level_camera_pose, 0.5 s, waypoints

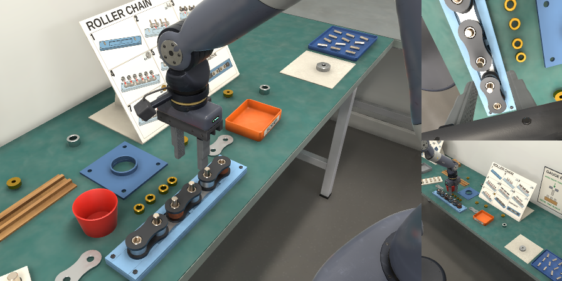R -38 486 589, 0 100 0, -81 1 59, 44. Base. Camera 593, 0 61 80, 100 0 0
R491622397500600500419501559044 B500500500

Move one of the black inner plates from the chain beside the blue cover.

R487635386500600499420501559044
